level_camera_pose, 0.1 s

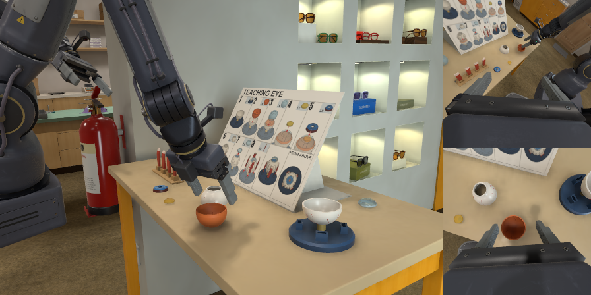R -24 246 678, 30 88 38, 78 0 -62, 82. L -360 31 979, 64 57 -51, -41 -32 -86, 110. Base. Camera 1103, -1 22 98, 100 3 0
R494562419530588538578500438082 L410508495564557449459468414110 B500500500

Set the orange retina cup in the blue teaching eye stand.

R493563422530588538578500438082 L410508495564557449459469414110
